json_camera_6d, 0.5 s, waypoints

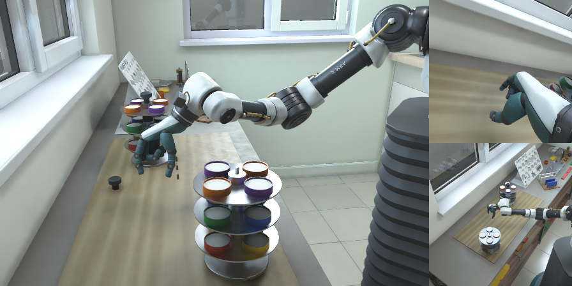R -144 66 903, -6 100 7, -97 -7 25, 36, tips 15 12 125, 16 82 125, 6 44 74, -10 41 66, -21 39 60. Base. Camera 504, -1 -93 -36
{"arm": {"position": [-0.144, 0.066, 0.903], "rotation": [-0.251, 0.050, -0.967, -0.966, -0.073, 0.247], "gripper": 0.036, "thumb": [0.015, 0.012, 0.125], "index": [0.016, 0.082, 0.125], "middle": [0.006, 0.044, 0.074], "ring": [-0.010, 0.041, 0.066], "little": [-0.021, 0.039, 0.060]}, "base": [0.000, 0.000, 0.000]}

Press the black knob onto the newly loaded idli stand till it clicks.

{"arm": {"position": [-0.155, 0.073, 0.914], "rotation": [-0.229, 0.059, -0.972, -0.971, -0.076, 0.225], "gripper": 0.036, "thumb": [0.015, 0.012, 0.125], "index": [0.015, 0.083, 0.125], "middle": [0.006, 0.044, 0.074], "ring": [-0.010, 0.041, 0.065], "little": [-0.021, 0.039, 0.059]}, "base": [0.000, 0.000, 0.000]}
